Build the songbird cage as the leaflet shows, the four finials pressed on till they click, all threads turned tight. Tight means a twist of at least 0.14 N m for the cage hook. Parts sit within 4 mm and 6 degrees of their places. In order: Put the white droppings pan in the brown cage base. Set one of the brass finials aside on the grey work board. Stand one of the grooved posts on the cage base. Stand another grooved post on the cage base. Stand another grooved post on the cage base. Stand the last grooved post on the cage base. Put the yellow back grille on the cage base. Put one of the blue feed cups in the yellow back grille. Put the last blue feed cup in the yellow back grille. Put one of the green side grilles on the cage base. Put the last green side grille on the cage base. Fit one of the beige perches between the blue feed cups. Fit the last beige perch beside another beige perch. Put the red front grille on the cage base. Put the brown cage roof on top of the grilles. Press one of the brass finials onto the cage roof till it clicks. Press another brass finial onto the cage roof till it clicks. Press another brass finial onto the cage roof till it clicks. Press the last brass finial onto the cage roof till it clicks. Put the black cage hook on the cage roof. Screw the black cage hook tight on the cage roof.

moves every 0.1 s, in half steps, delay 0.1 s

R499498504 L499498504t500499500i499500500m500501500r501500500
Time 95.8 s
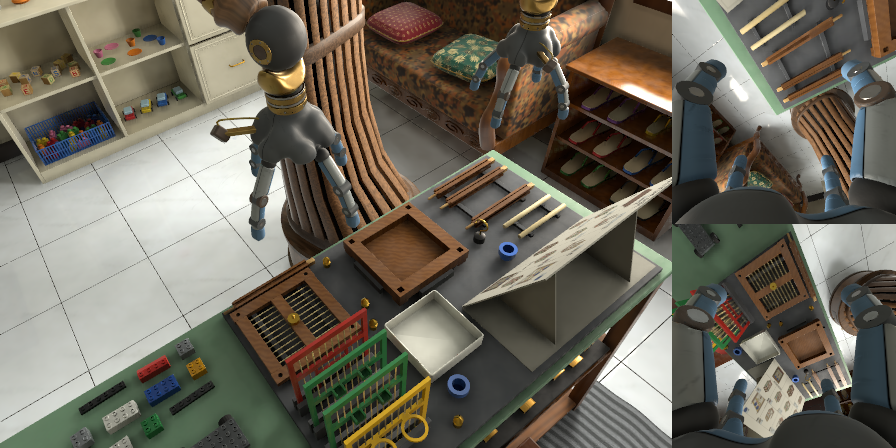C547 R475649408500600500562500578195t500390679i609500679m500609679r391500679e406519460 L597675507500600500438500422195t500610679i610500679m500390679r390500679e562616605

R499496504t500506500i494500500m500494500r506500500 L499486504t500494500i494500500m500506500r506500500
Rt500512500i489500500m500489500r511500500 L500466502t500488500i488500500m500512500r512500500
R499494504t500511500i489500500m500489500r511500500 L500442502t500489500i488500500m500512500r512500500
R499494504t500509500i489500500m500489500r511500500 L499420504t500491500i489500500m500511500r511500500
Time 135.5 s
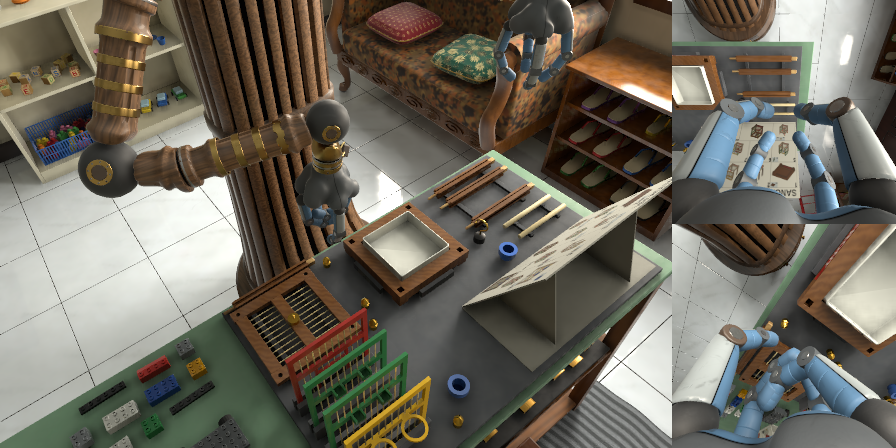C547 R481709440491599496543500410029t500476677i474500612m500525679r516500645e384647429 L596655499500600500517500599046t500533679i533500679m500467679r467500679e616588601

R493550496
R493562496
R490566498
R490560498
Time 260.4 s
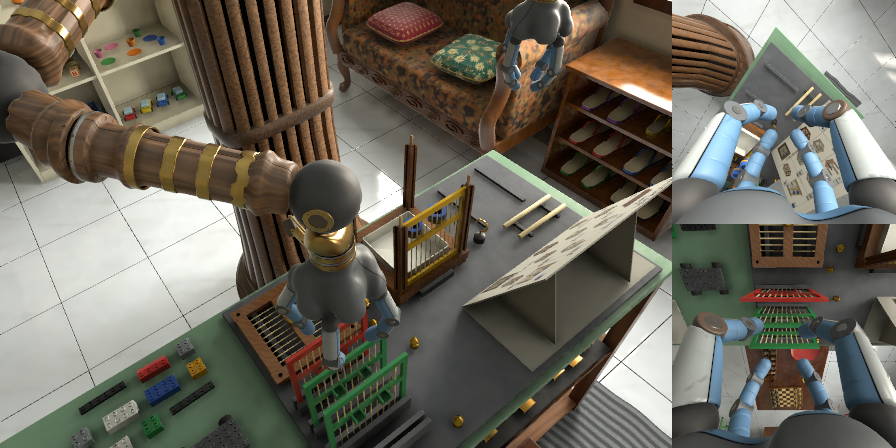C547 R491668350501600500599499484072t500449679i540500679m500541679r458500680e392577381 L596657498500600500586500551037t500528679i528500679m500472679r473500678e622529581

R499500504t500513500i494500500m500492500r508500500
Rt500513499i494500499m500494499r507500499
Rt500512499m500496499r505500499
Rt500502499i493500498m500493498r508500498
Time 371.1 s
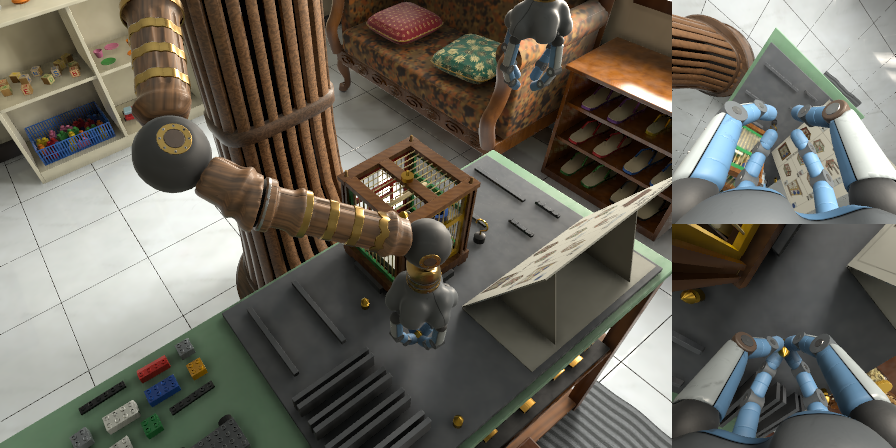C547 R527726382500600500551500414008t500486678i513501678m500514678r486500678e433609390 L596657499500600500586500551036t500528679i528500679m500472679r472501678e614594602

R547420520e537464489
R550420527500498500500e540466492
R549420531e540466494
R543422540502498500500e540466496
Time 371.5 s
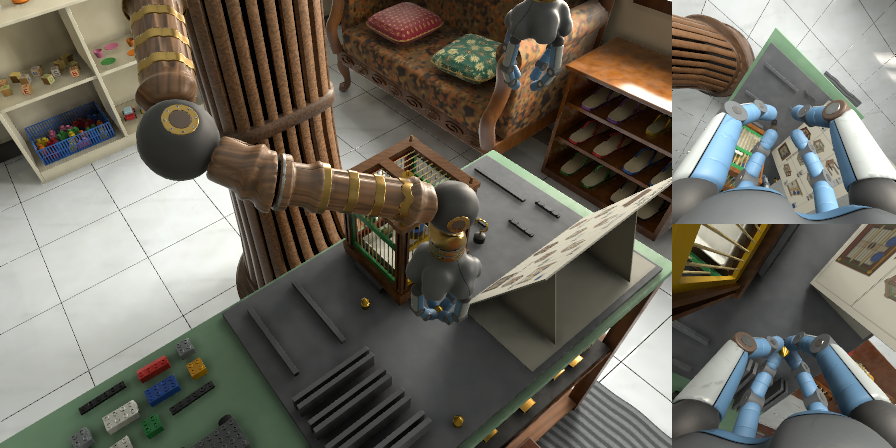C547 R537710387500600499552499415008t500486678i513501678m500514678r486500678e440601388 L596657499500600500586500551036t500528679i528500679m500472679r472501678e614594602

R539424547502498500500e537468498
R536426554500496500500e537470500
R532428560e536472501
R530428563500498500500e538470502
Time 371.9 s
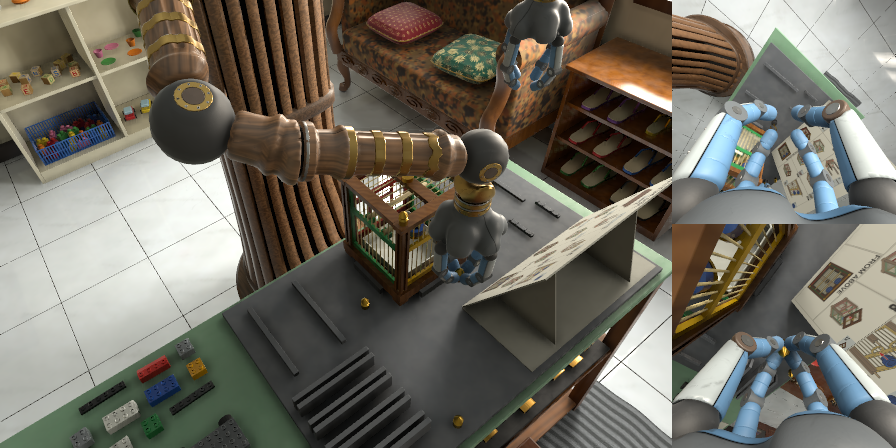C547 R547693397500600500554500416008t500486678i513501678m500514678r486500678e447593386 L596657499500600500586500551036t500528679i528500679m500472679r472501678e614594602

R529430565500496500500e540470504
R527432569e540474506
R522436570502498500500e539478508
R515442575502498500500e537476508
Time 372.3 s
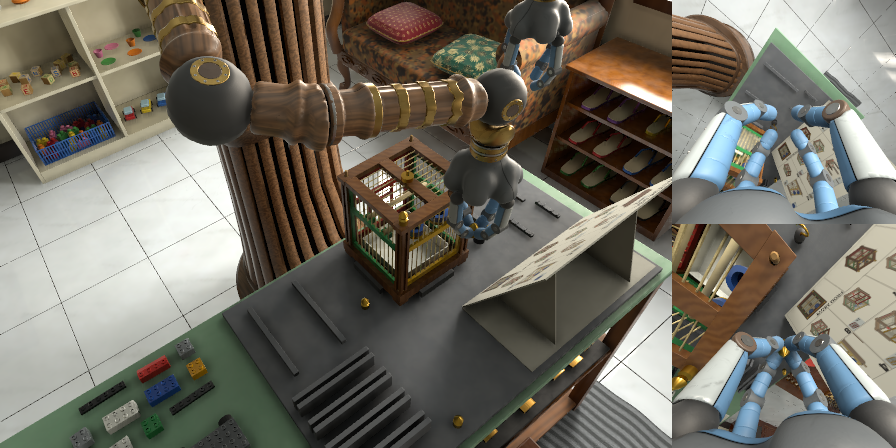C547 R554677412500600499556499417008t500486678i513501678m500514678r486500678e454586387 L596657499500600500586500551036t500528679i528500679m500472679r472501678e614594601

R508446579502498500500
R501460576500498500500
R498472567500498500500
R498484551
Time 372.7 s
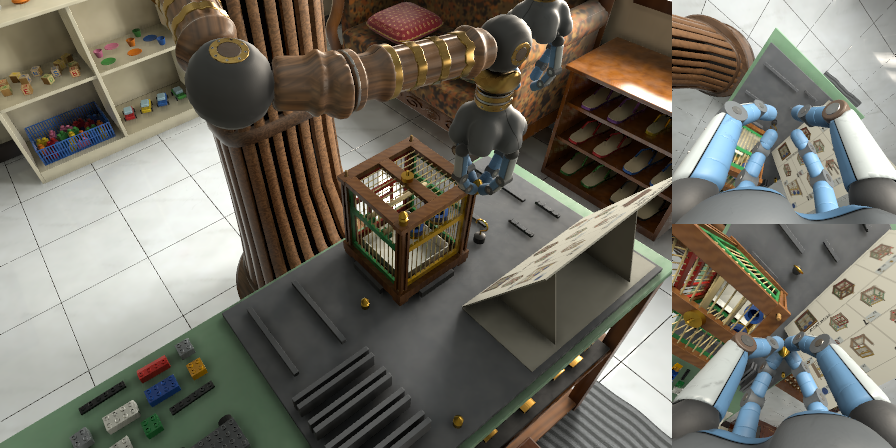C547 R557666428500600499557499418008t500486678i513501678m500514678r486500678e461582388 L596657499500600499586500551036t500528679i528500679m500472679r472501678e614594601

R497492534
R496500520
R496504507
hold
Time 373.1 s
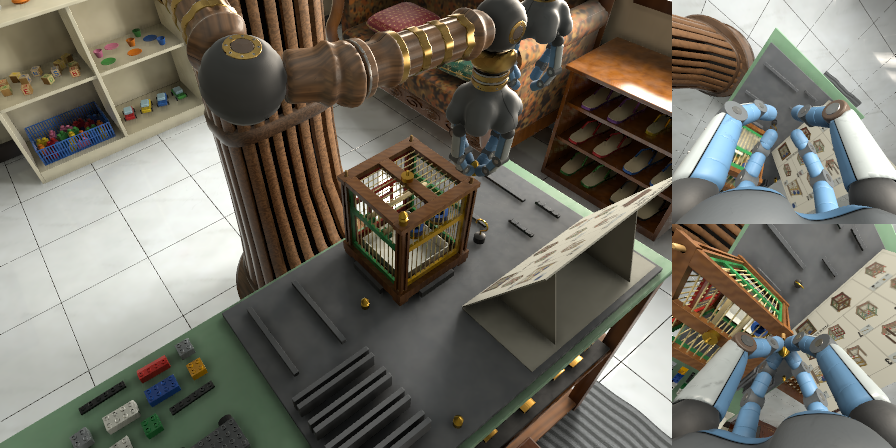C547 R557664437500600500557500418008t500486678i513501678m500514678r486500678e464582390 L596657499500600499586500551036t500528679i528500679m500472679r472501678e614594601

hold
hold
R496500501
R496504501e502498500
R496510501e500500500
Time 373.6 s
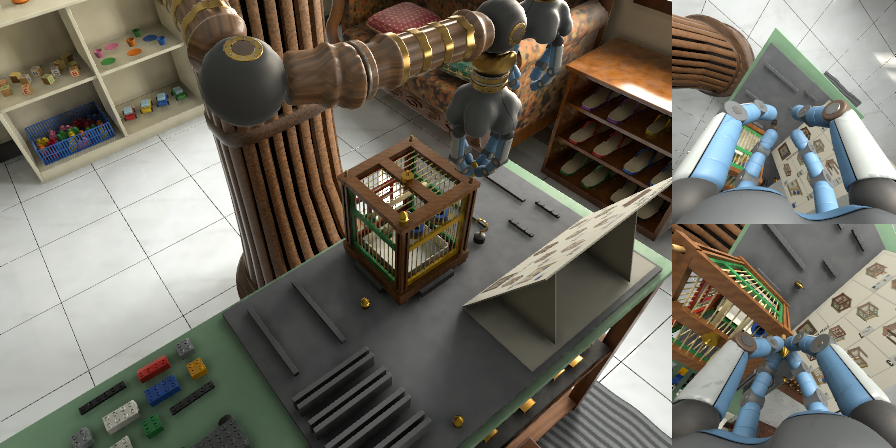C547 R557665437500600500557500418008t500486678i513501678m500514678r486500678e464583390 L596657499500600499586500551036t500528679i528500679m500472679r472501678e614594601

R498512500
R496516499
R496518501
R496522501500500498500
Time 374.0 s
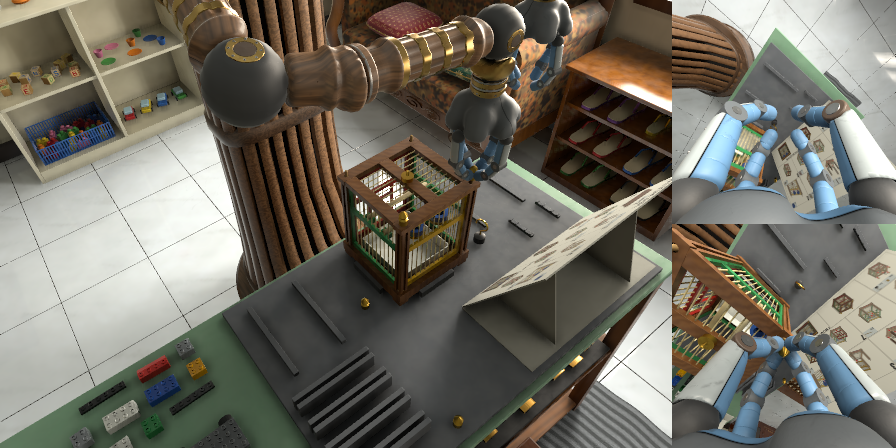C547 R557668437500600500557500418008t500486678i513501678m500514678r486500678e464583390 L596657499500600499586500551036t500528679i528500679m500472679r472501678e614594601

R496524501t500533474i452499455m501452455r548501456
R496526501t500534473m500452456r548500456
R496530499
R496530499
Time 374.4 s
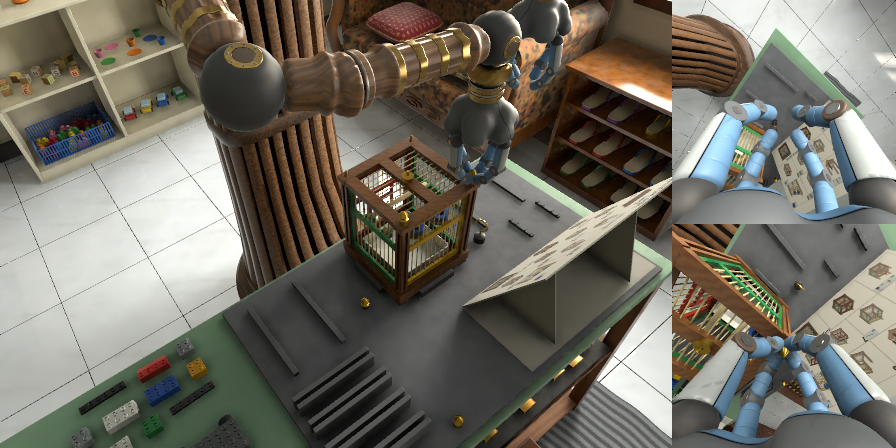C547 R557670437501600500557499418007t500487677i513501678m500514678r486500678e464585390 L595657499500600499586500551036t500528679i528500679m500472679r472501678e614594601

R496528499
R496520501
R494510501
R494500501e504496501
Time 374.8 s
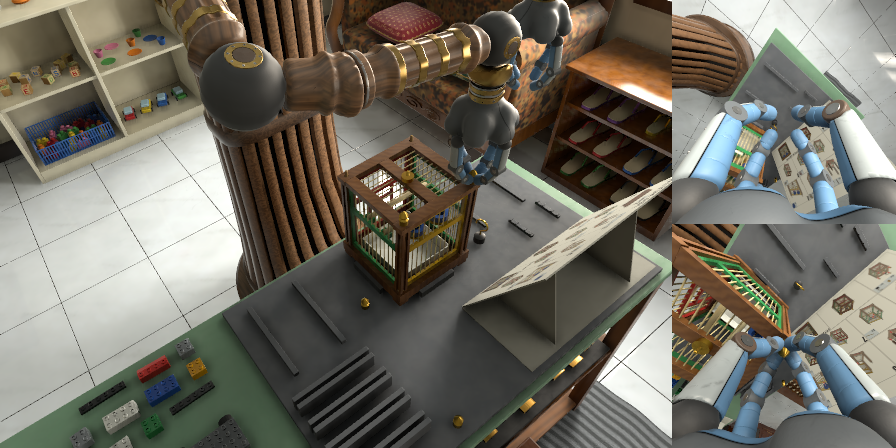C547 R557670437501600500557499418007t500487677i513501678m500514678r486500678e464586391 L596657499500600499586500551036t500528679i528500679m500472679r472501678e614594601

R494492501e504488499
Re504494501
R495492503
hold
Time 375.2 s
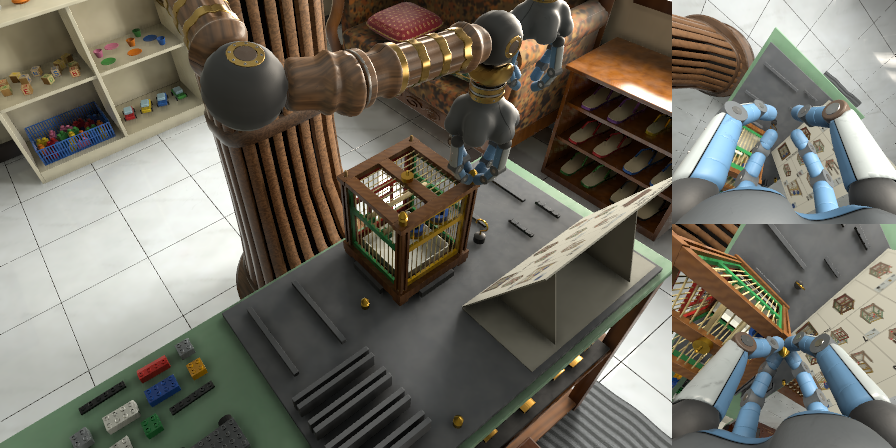C547 R557670437500600500557500418007t500487677i513501678m500514678r486500678e464584390 L596657498500600500586500551036t500528679i528500679m500472679r472501678e614594601

hold
hold
R498500500t500522485i468500476m500468476r532500476
R498504500t500504498i494500497m500494497r506500497
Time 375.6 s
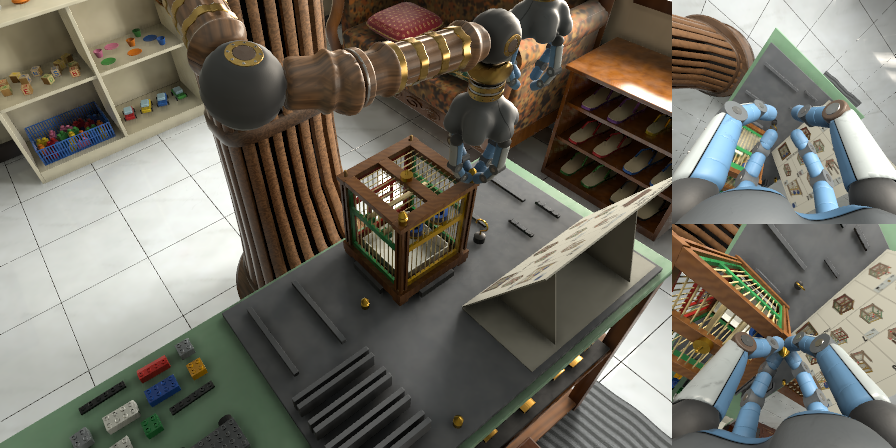C547 R557669437501600500557500418007t500487677i513501678m500514678r486500678e464584390 L596657499500600499586500551036t500528679i528500679m500472679r472501678e614594601

Rt500499500i501500500m500501500r499500500
R496498501t500499500i501500500m500501500r499500500
R496494501t500499499i501500499m500501499r499500499
R496488499t500498499i501500499m500501499r499500499
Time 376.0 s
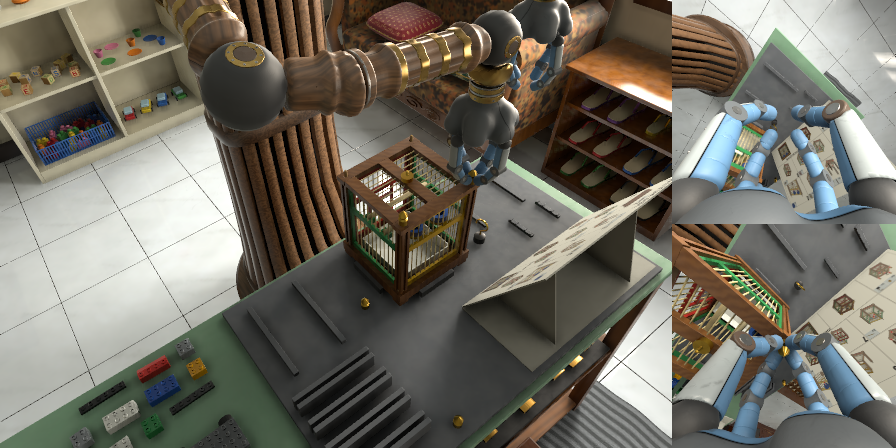C547 R557670437501600500557500418013t500484678i516501679m500516679r483500679e464584390 L596657499500600499586500551036t500528679i528500679m500472679r472501678e614594601

R498482500t500493499i508500499m500507499r493500499
R498478502t500491500i509500500m500509500r491500500
R496476501t500493501i508499501
R496476501t500498501i503500501m500503501r497500501
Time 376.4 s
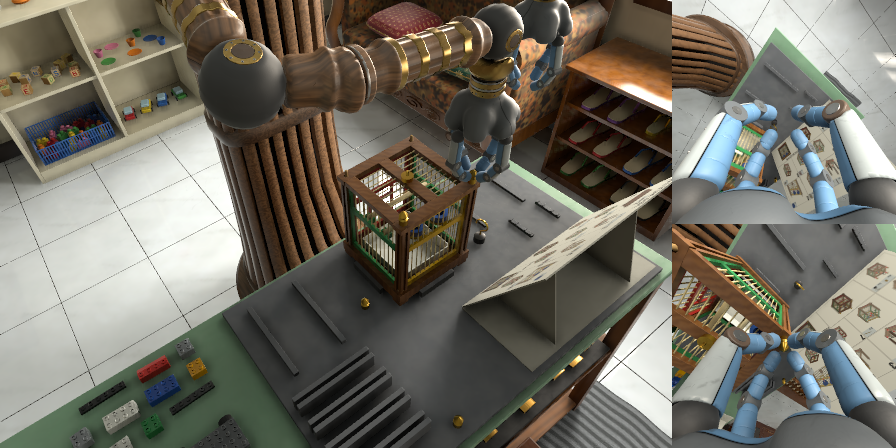C547 R557667437501600500557500418024t500477678i522501678m500522678r478500678e464583390 L596657499500600499586500551036t500528679i528500679m500472679r472501678e614594601

R498480502
R498486500
hold
hold
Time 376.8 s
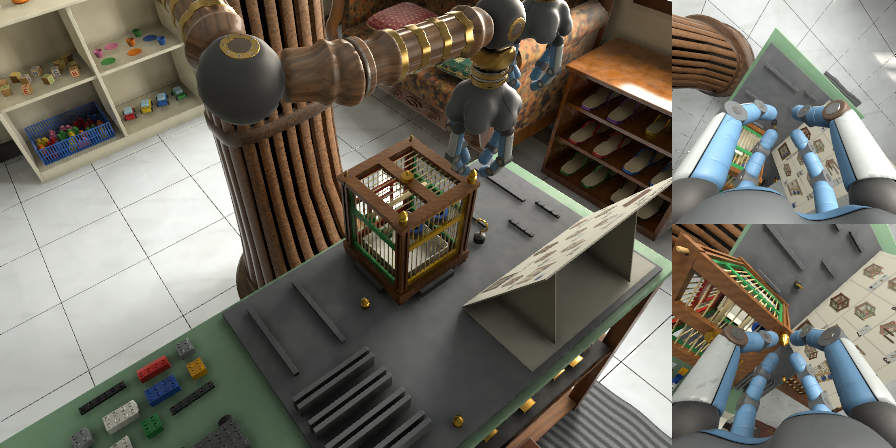C547 R557663437501600500557500418030t500475679i525500679m500525679r475500679e464581389 L596657499500600499586500551036t500528679i528500679m500472679r472501678e614594601

hold
R491494496500498500500i499500500m500499500r501500500
R486488489t500508496i488500494m500488494r511500494e488488491
R476478477502496498500t500502500i498500500m500498500r502500500e473484484
R465470464502494498500t500506498i491500496m500491496r509500496e455486478
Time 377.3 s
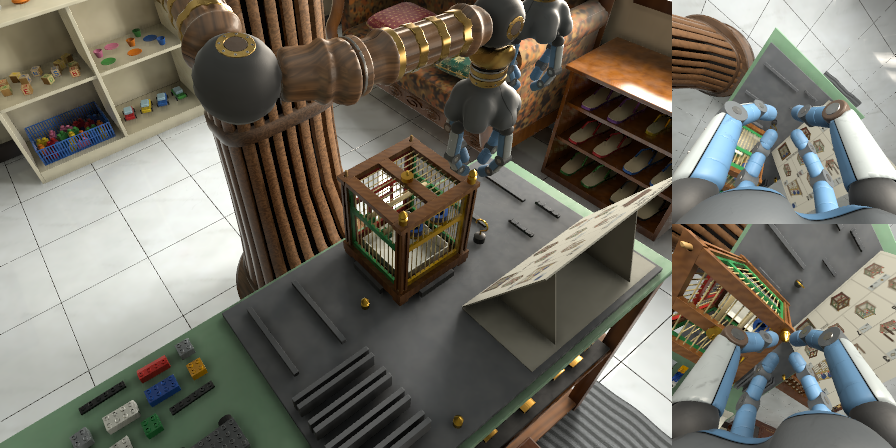C547 R555661435501600500559500419020t500479677i519500676m500519676r480500676e460579387 L596657499500600499586500551036t500528679i528500679m500472679r472501678e614594601

R451468453502494498500t500513492i480500488m500480488r520500488e442488476
R439472449502492498500t500500501i499500500m500499500r500499500e428484473
R429484448502492498500t500505498i493500497m500493497r507500497e417492475
R422496451502494498500t500492505i511500506m500511506r489501506e414502480
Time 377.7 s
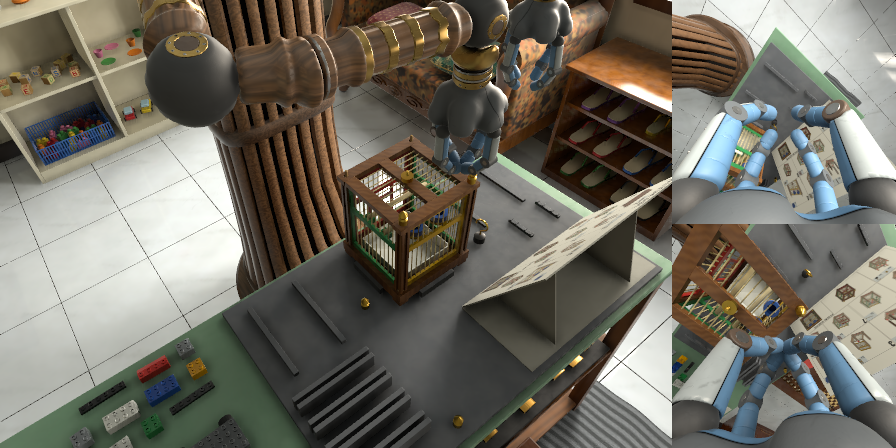C547 R546655426502600502562500422005t500486674i511500672m500511672r489499672e449576383 L596657499500600499586500550036t500528679i528500679m500472679r472501678e614594601

R415510456502494498500r491501505e408504483
R411520459502494498500i510500505e404506488
R409522458502494500500e401510494
R411522459502496500500e402508498
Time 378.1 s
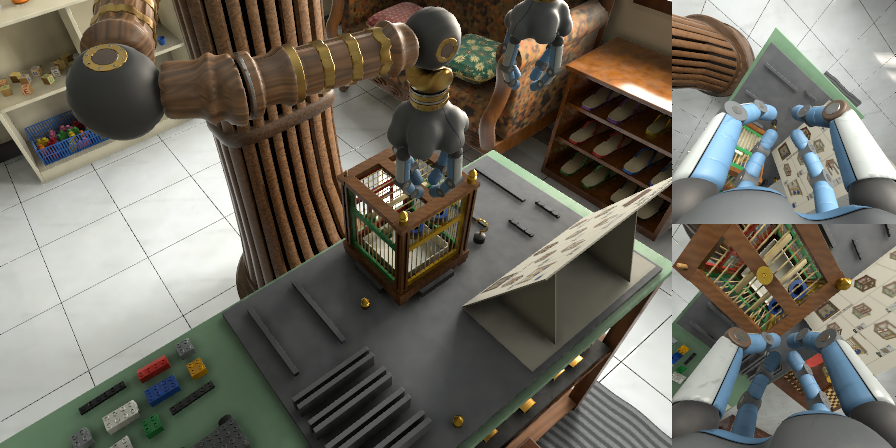C547 R528657416504600504566500425022t500479678i520500678m500521678r479500678e427577379 L596657499500600499586500551036t500528679i528500679m500472679r472501678e614594602

R410526461502496500500e405508503
R414528462502494498500e408512509
R428538465502494498500e422516512
R441550469502494498500e442520514
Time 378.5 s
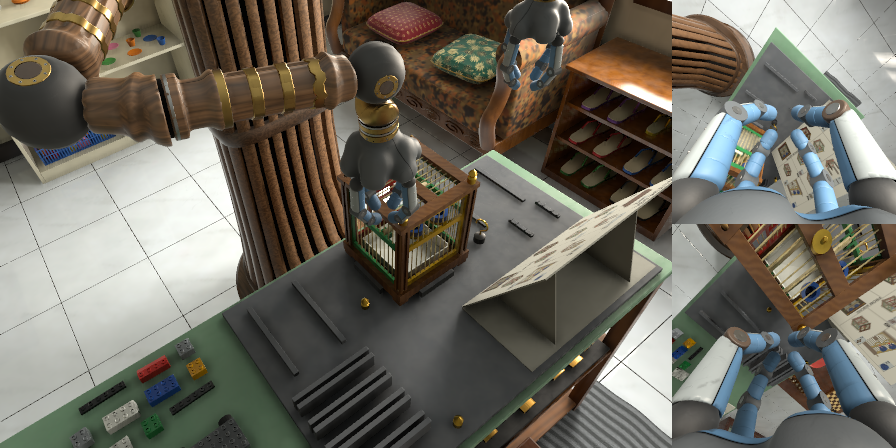C547 R509663407505600506569500428024t500478679i522500679m500522678r478500678e404579380 L596657499500600499586500551036t500528679i528500679m500472679r472501678e614594602

R460568475500494498500e462532515
R475580483500494500500e481538512
R486590487500494500500e498544512
R494594489500494498500e503552515
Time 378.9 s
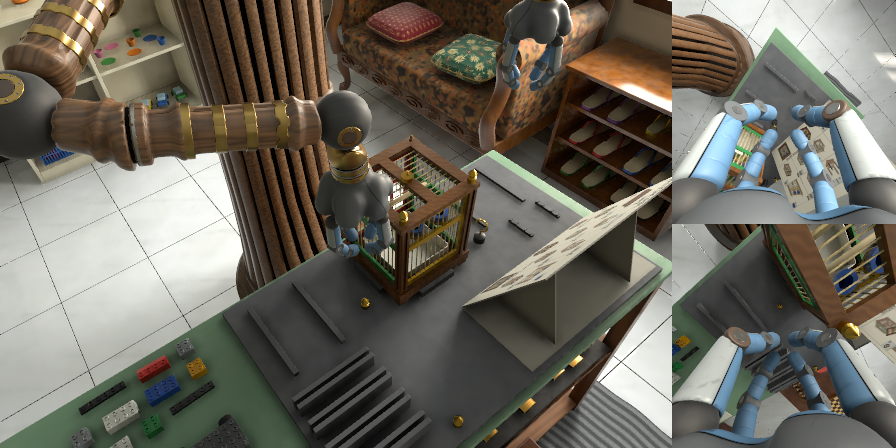C547 R499678401506600507573501431024t500478679i522500679m500522678r478500678e394586383 L595657499500600499586500551036t500528679i528500679m500472679r472501678e614594601

R496594491501494496500e505552515
R496590491501496496500e507544514
R496578491500496498500
R495562493500496498500
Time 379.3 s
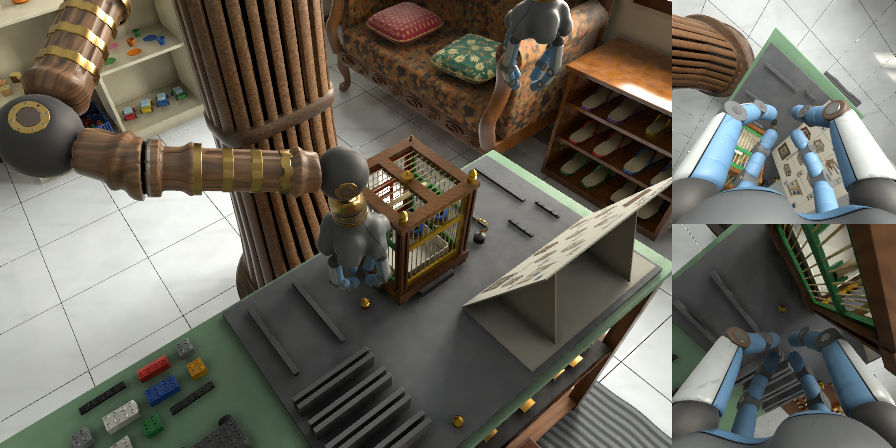C547 R499699399507599509576500434024t500478679i522500679m500522678r478500678e395596386 L596657499500600499586500551036t500528679i528500679m500472679r472501678e614594601

R496540497
R498522500
R498508500
hold
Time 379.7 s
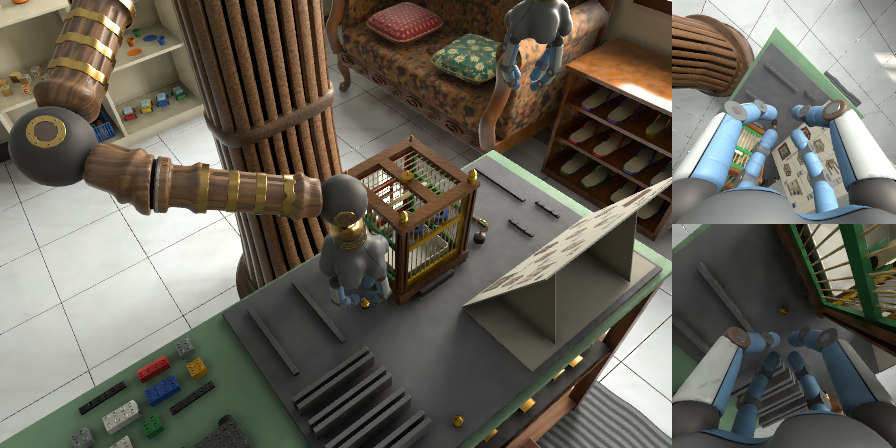C547 R499709398508599510577500436024t500478679i522500679m500522678r478500678e395602388 L596657499500600500586500551036t500528679i528500679m500472679r472501678e614594601

hold
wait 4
R500500502
hold
hold
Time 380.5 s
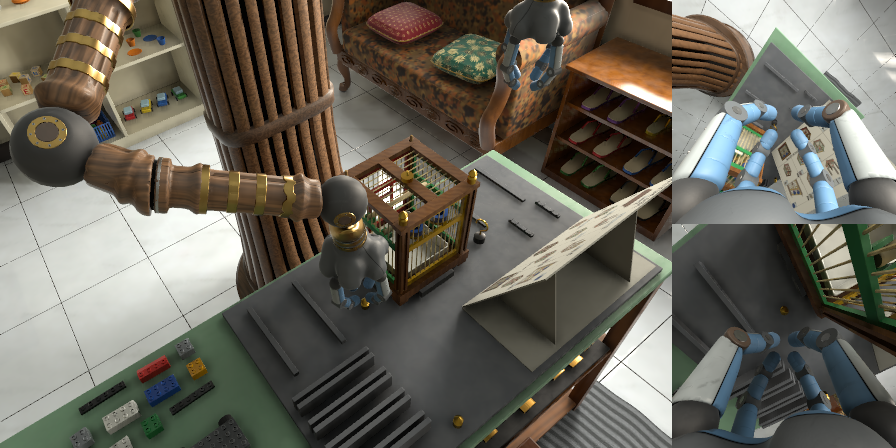C547 R499709398508599509577500436024t500478679i522500679m500522678r478500678e395602388 L596657499500600500586500551036t500528679i528500679m500472679r472501678e614594601

R498498500
hold
R497502504
R498508508
R500522512
R500538520500498500500
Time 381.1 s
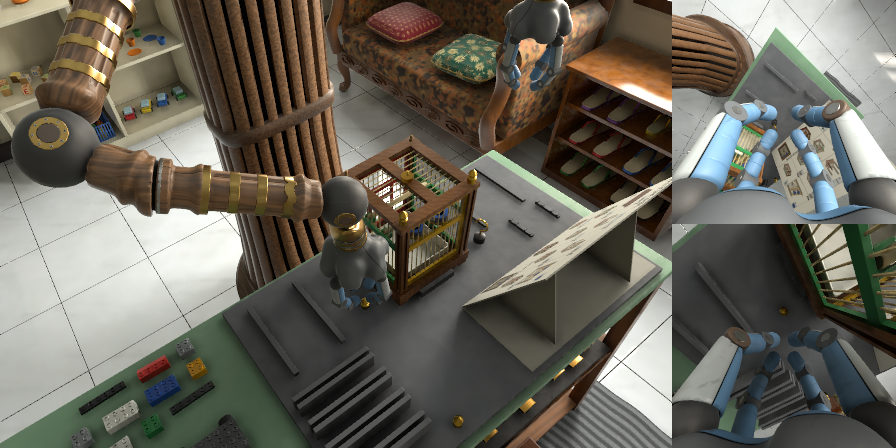C547 R499710398508599509577500436024t500478679i522500679m500522678r478500678e396603389 L596657499500600500586500551036t500528679i528500679m500472679r472501678e614594601

R500552529e516530512
R502562531e519534514
R502564529e519538516
R499558522e515536515
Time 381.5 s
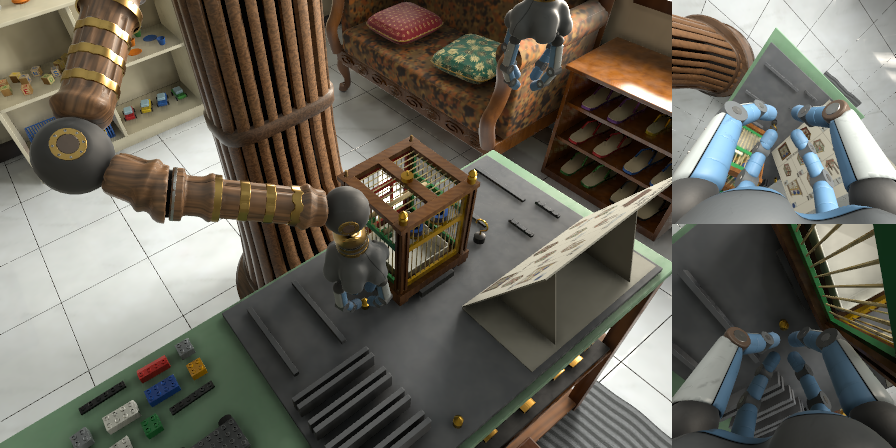C547 R499722403508599510577500437024t500478679i522500679m500522678r478500678e399609391 L596657499500600500586500551036t500528679i528500679m500472679r472501678e614594601

R499544516e512528513
R500530510e510518510
R501518506e509510506
R500508502
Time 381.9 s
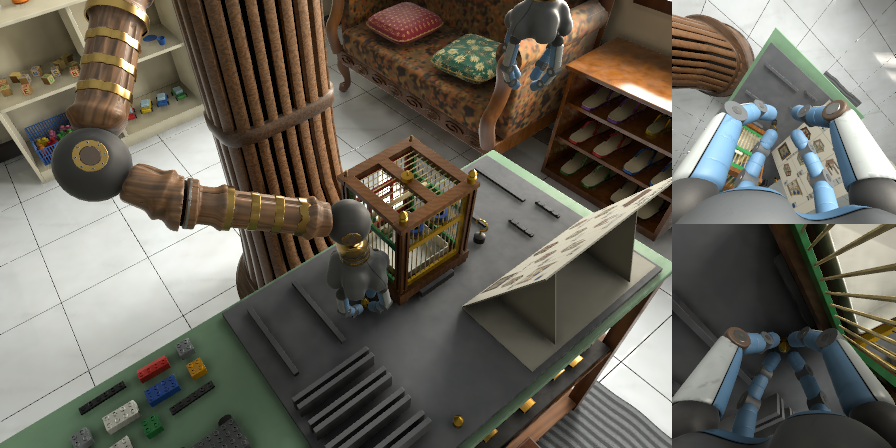C547 R500733407508599510577500437024t500478679i522500679m500522678r478500678e402616394 L596657499500600500586500550036t500528679i528500679m500472679r472501678e614594601

R498502500
hold
hold
Rt500503500i497500500m500498500r502500500
Rt500505500i495500500m500496500r504500500
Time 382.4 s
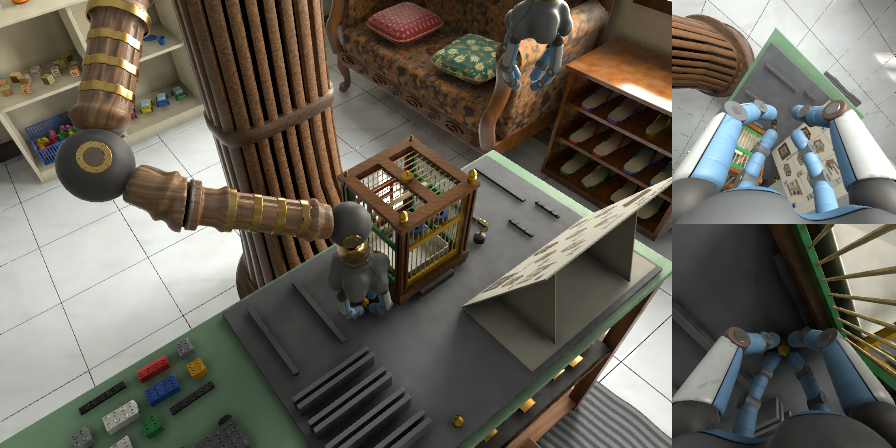C547 R500733407508599510577500436024t500478679i522500679m500522678r478500678e402616394 L596657499500600500586500551036t500528679i528500679m500472679r472501678e614594601

R498500502
Rt500505500i495500500m500496500r504500500
Rt500505500i495500500m500496500r504500500
Rt500505500i494500500m500496500r505500500
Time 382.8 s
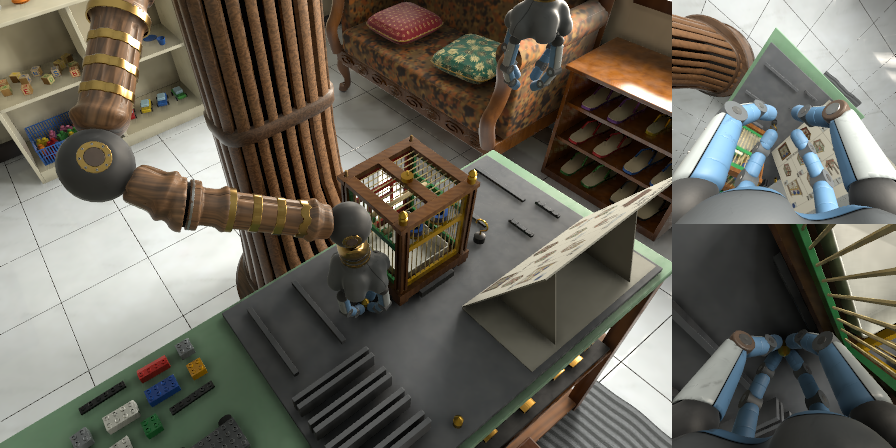C547 R500734407508599509577500436014t500484679i517500679m500518679r482500679e402616394 L596657499500600499586500551036t500528679i528500679m500472679r472501678e614594601

Rt500506496i489500494m500491495r509500495
Rt500520486i470500478m500471479r529500479
Rt500532474i455500459m500455461r544500461
Rt500535472i452501455m501452456r547500457
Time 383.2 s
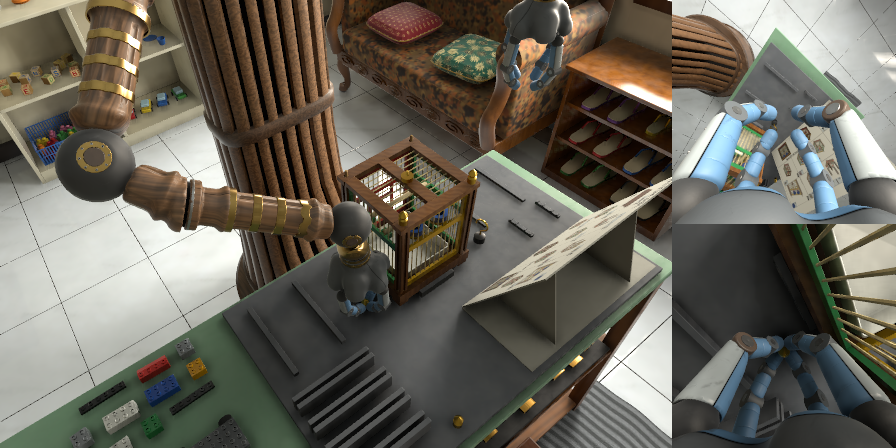C547 R500734407508599509577500436008t500487677i513499678m499515677r485500677e402616394 L596657499500600500586500551036t500528679i528500679m500472679r472501678e614594601

Rt500533473i453501456m501453457r545500458
R498494502r545499459
R498490502
R496478501
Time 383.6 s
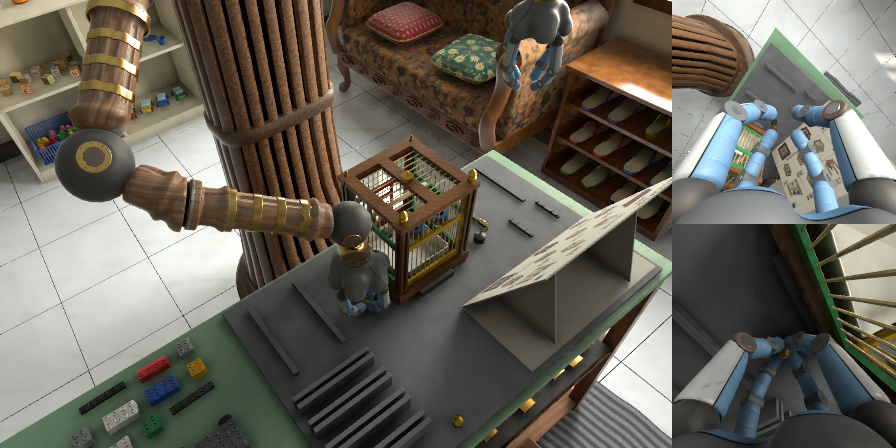C547 R500733407508599509577500436008t500488677i513499678m500515677r486501677e402616394 L596657499500600499586500551036t500528679i528500679m500472679r472501678e614594601

R492464500
R487444501
R485426503e479460481
R481412504e476450479
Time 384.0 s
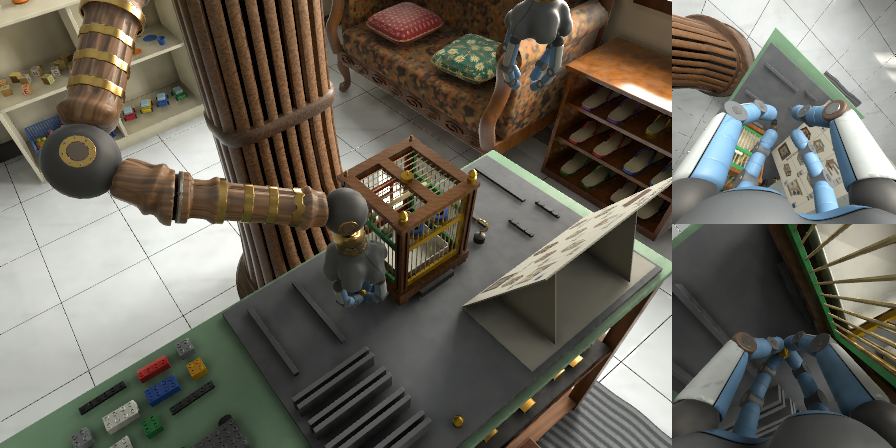C547 R498723408508599509577500436008t500488677i513499678m500515677r486501677e398612393 L596657499500600500586500551036t500528679i528500679m500472679r472501678e614594601

R477404503500500502500e472448480
R474400505t500532474i454502457e471448484
R474400505500500502500e471444484
R473400504e472442486
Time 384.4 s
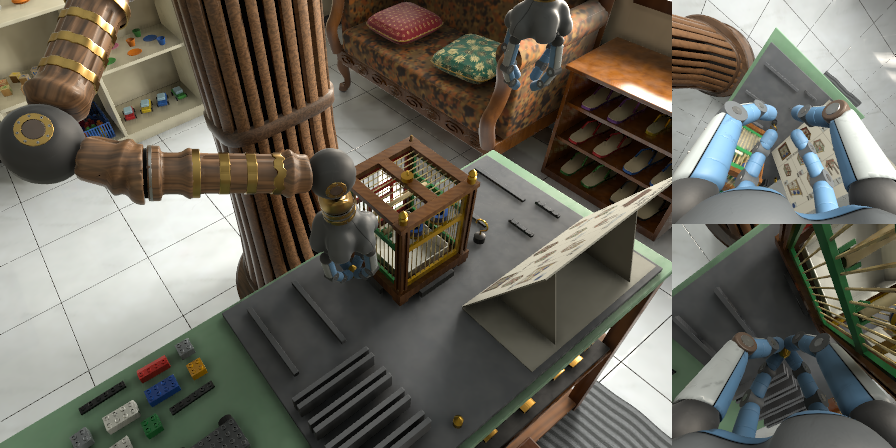C547 R494702408507599508577500436008t500488677i513499678m500515677r486501677e391601389 L596657499500600500586500551036t500528679i528500679m500472679r472501678e614594601

R474400507500500502500e476444487
R481406514500500502500e488448487
R491416525500500502500e500458488
R506430540500500502500e523470486
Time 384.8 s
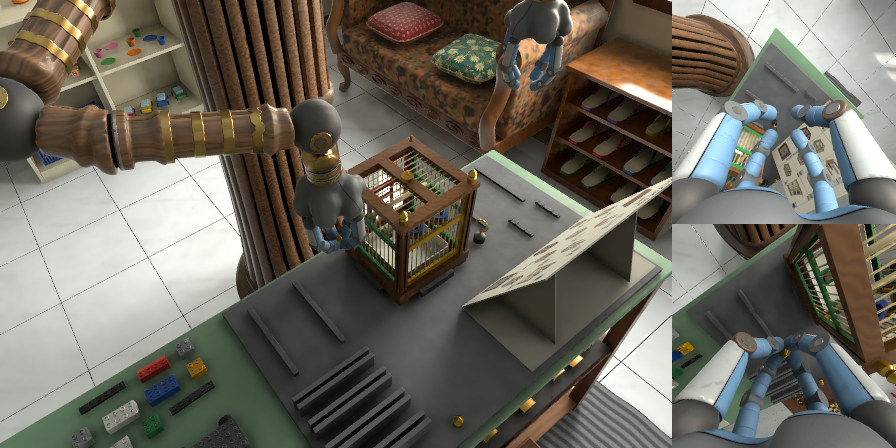C547 R489681411507600507577499436008t500488677i513499678m500515677r486501677e385588386 L596657499500600500586500551036t500528679i528500679m500472679r472501678e614594601

R521444557499500504500
R534458570497500504500
R544468581
R547472587498500502500e597510485
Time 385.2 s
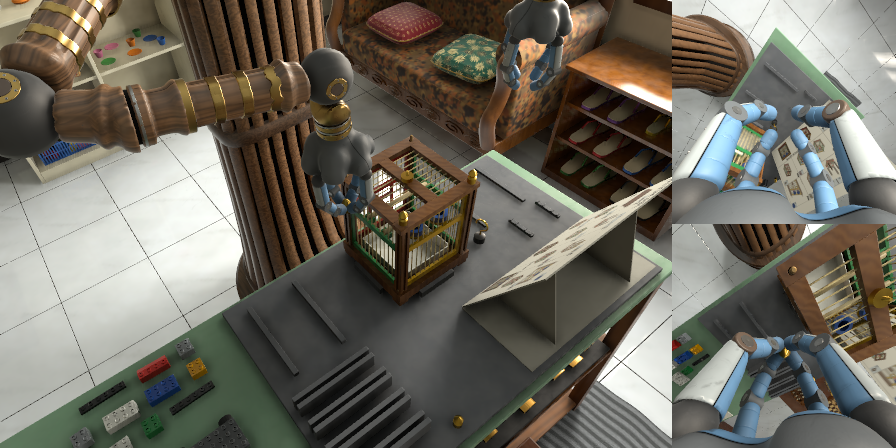C547 R495669424505600505577500436008t500488677i513499678m500515677r486501677e393584383 L596657499500600500586500551036t500528679i528500679m500472679r472501678e614594601

R547472589497500504500e609506488
R547472589t500532475i454503457r545499460e613510497
R547472589498500502500e614512503
R549478588498500502500e619510508
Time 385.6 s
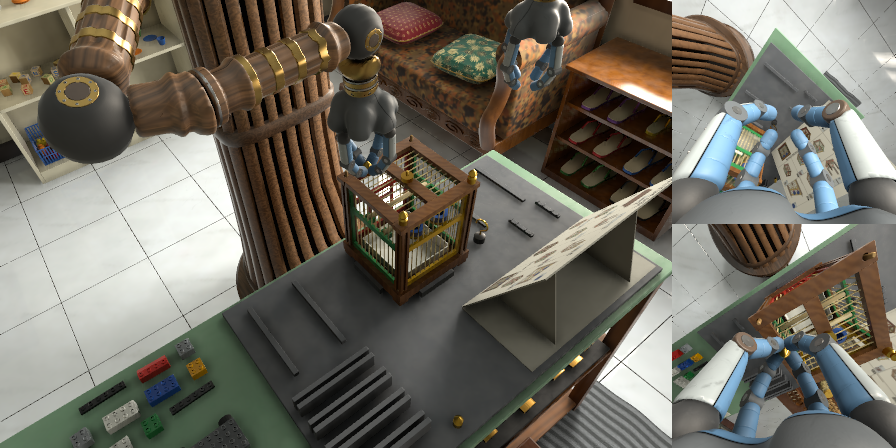C547 R506663443503600503577500436008t500488677i513499678m500515677r486501677e416586380 L596657499500600500586500550036t500528679i528500679m500472679r472501678e614594601

R552482584498500502500
R557490579
R560498576498498502500
R558506567e603510536
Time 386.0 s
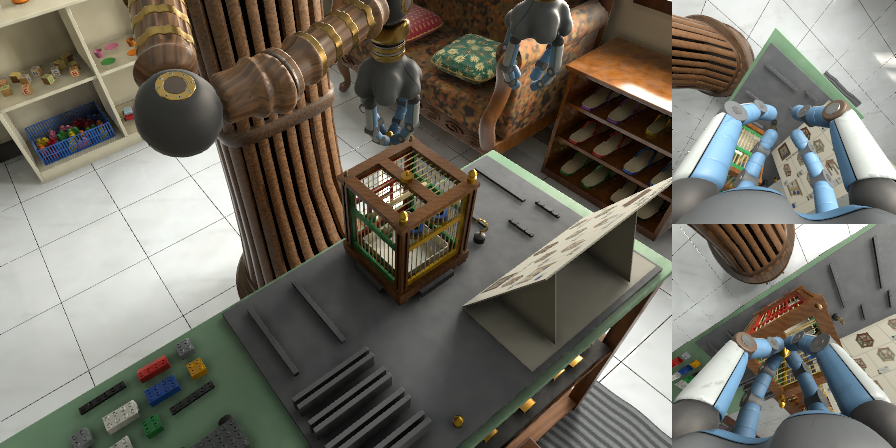C547 R519660461501600501577500436008t500488677i513499678m500515677r486501677e443589384 L596657499500600500586500551036t500528679i528500679m500472679r472501678e614594601

R552514556e581508533
R539516541500500500500
R525514528
R511510515
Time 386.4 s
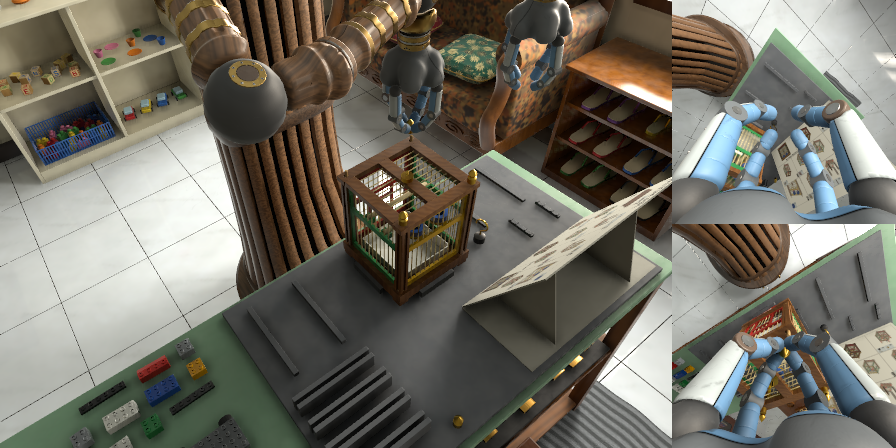C547 R530663473499600500577501436008t500488677i513499678m500515677r486501677e463591392 L596657499500600500586500551036t500528679i528500679m500472679r472501678e614594601

R501506504i454504456m500453456
hold
hold
hold
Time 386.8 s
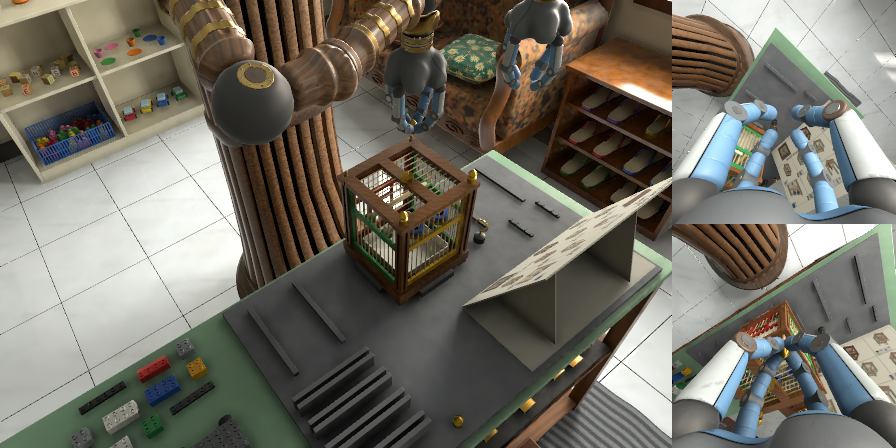C547 R531665474499600500577501436008t500488677i513500677m499515677r486501677e465593393 L596657499500600500586500550036t500528679i528500679m500472679r472501678e614594601

R496502501500500498500
R495506503
R494510501499500496500
R494512501
